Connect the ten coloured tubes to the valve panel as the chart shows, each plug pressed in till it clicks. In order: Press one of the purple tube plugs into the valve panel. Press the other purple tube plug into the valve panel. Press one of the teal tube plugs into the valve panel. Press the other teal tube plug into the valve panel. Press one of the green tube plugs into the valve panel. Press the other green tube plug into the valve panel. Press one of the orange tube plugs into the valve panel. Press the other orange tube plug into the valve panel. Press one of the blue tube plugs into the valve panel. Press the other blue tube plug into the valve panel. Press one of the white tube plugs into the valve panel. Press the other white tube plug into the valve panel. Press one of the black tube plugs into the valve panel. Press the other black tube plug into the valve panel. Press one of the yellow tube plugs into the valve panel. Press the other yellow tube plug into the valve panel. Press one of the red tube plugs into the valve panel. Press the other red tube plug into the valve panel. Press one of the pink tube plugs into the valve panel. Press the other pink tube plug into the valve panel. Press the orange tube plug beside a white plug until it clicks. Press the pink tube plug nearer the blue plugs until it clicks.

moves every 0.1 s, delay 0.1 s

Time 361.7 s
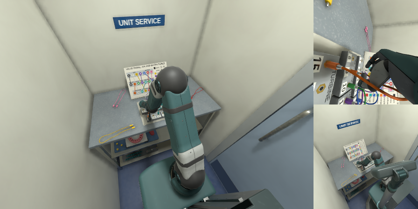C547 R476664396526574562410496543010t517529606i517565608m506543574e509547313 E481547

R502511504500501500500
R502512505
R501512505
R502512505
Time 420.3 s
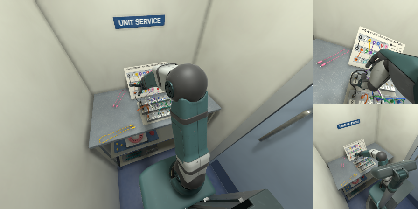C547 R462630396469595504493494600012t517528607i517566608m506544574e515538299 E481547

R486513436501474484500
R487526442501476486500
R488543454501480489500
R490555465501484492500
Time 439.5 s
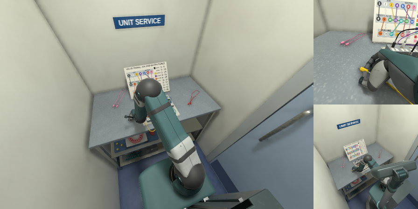C547 R438685380441581502504500600002t518534605i519558608m507544571e490563322 E481547

Rt500501500m500500497
hold
R500498500t500502499i501496498m500500497
R500486500t500503499i501495498m500500497
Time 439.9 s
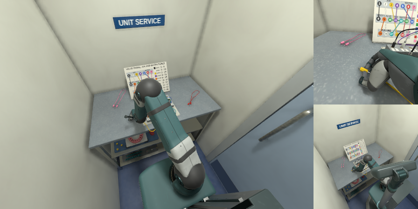C547 R438685380441581502504500600002t518534606i518557608m507544568e490563322 E481547

R500470500t500504498m500500497
R501452500i501494497m500500497
R501441500m500501498
R500434500t501505498i501494497m500501498
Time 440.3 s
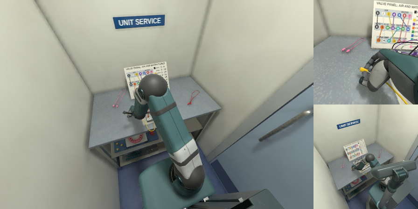C547 R438670380441581502504500600001t518534606i519557608m507544564e494555316 E481547

R500433500t501506498i501493497
R500433501t501507497i502492496
R504436504502498497500t501508497i502491495
R515449517508492488500t501509496i502490494
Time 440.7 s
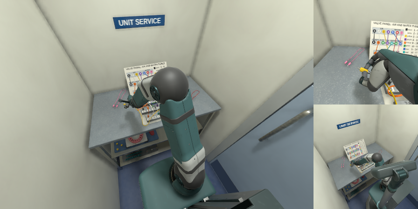C547 R438643380442581503504499600002t518534606i519556608m507545563e506542301 E481547

R528464531515485478500t501508497i501491495
R536481541518480470500t501504499i500494497
R540492544519478467500t501505498i501493496
R542499545519477466500t502507497
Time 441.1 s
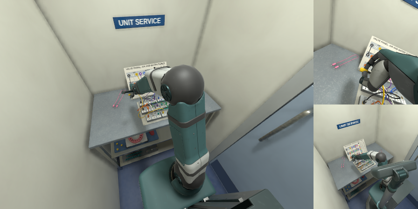C547 R451630394470595511478482596002t517534606i518556608m507545563e512538296 E481547

R544501546518476465500t502508496i502491495
R544501545517476464500t502509496i502490494
R543503544515476464500t501510495i502489493
R542510541514477466500
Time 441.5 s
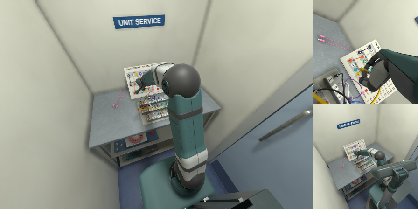C547 R469630413511594532437481576001t518534606i518556608m507545563e514541304 E481547

R538519537512480470500
R526533525508486479500
R513545513504493489500
R506552504
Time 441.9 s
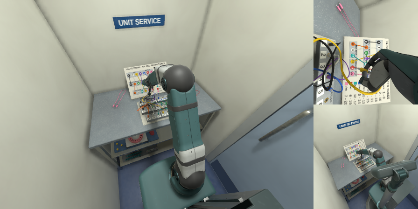C547 R483640427533580550417499556001t517535606i519556608m507545563e514547315 E481547

R502551500i502489494
R501543499t501506497i502492496
R500532499t501505498i501494497
R500517500
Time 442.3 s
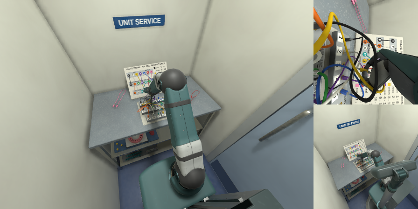C547 R484659427534579551417500555001t517535606i519556609m507545563e511555324 E481547

R499506500
hold
hold
R498507498500499500500
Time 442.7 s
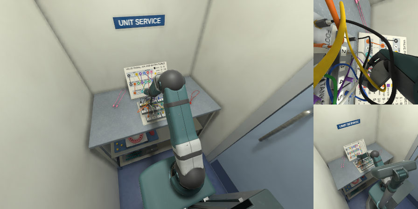C547 R484662427534579551417500555001t517534606i518556609m507545563e511557327 E481547

R497515497t501504499
R496519497500499500500i501495497
R497518498m500500501
R503513501500500500500
